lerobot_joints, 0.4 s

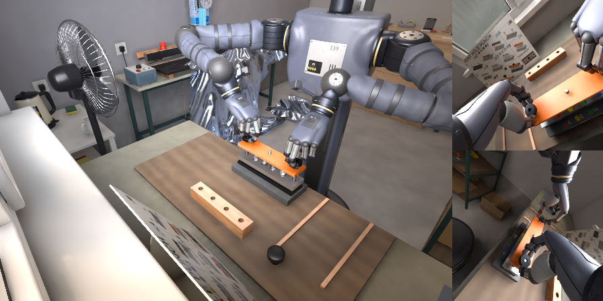R joints 89 52 -94 116 102 -51 -24, 442 -100 140, 0 0 -100, 14 99 0, 24, tips 15 26 124, 23 65 125, 6 66 125, -10 42 59, -21 41 54. L joints 77 40 -80 125 47 -87 74, 480 83 146, 0 0 -100, -99 17 0, 24, tips 15 -27 125, 24 -65 125, 6 -65 126, -10 -42 59, -22 -41 53. Torso joints 645. Base. Camera 1083 280 596, -67 -48 -57, -58 81 -1
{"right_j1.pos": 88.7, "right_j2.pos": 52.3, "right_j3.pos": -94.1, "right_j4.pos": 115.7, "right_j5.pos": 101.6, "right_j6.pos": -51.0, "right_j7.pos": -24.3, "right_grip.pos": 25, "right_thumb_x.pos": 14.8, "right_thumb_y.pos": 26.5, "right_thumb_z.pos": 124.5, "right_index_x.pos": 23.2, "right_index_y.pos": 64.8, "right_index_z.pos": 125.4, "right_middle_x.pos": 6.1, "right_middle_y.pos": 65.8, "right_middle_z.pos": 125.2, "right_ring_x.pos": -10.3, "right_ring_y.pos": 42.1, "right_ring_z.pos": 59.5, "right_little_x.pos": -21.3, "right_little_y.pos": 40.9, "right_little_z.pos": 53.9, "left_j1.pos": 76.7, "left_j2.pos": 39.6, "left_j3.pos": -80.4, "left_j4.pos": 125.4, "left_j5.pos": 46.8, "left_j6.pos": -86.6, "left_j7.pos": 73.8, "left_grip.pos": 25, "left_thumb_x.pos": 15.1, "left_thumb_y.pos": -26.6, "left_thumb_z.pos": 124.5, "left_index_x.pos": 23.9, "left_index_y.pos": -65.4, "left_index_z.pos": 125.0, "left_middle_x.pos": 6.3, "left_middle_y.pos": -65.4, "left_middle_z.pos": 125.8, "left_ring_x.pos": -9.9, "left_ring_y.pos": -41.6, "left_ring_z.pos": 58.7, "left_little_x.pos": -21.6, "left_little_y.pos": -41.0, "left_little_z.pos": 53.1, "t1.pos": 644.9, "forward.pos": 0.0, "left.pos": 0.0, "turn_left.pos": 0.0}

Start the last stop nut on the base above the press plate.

{"right_j1.pos": 88.6, "right_j2.pos": 52.2, "right_j3.pos": -94.2, "right_j4.pos": 115.6, "right_j5.pos": 101.6, "right_j6.pos": -50.9, "right_j7.pos": -24.3, "right_grip.pos": 9, "right_thumb_x.pos": 15.1, "right_thumb_y.pos": 32.6, "right_thumb_z.pos": 123.3, "right_index_x.pos": 22.9, "right_index_y.pos": 63.1, "right_index_z.pos": 125.0, "right_middle_x.pos": 6.2, "right_middle_y.pos": 63.9, "right_middle_z.pos": 124.4, "right_ring_x.pos": -10.4, "right_ring_y.pos": 42.1, "right_ring_z.pos": 59.5, "right_little_x.pos": -20.7, "right_little_y.pos": 40.9, "right_little_z.pos": 54.0, "left_j1.pos": 76.0, "left_j2.pos": 39.6, "left_j3.pos": -80.9, "left_j4.pos": 125.2, "left_j5.pos": 45.7, "left_j6.pos": -86.0, "left_j7.pos": 73.9, "left_grip.pos": 9, "left_thumb_x.pos": 16.1, "left_thumb_y.pos": -31.6, "left_thumb_z.pos": 123.5, "left_index_x.pos": 23.3, "left_index_y.pos": -64.1, "left_index_z.pos": 125.3, "left_middle_x.pos": 6.2, "left_middle_y.pos": -62.4, "left_middle_z.pos": 124.5, "left_ring_x.pos": -9.9, "left_ring_y.pos": -41.6, "left_ring_z.pos": 59.7, "left_little_x.pos": -20.8, "left_little_y.pos": -40.0, "left_little_z.pos": 54.7, "t1.pos": 644.8, "forward.pos": 0.2, "left.pos": 0.0, "turn_left.pos": 0.0}
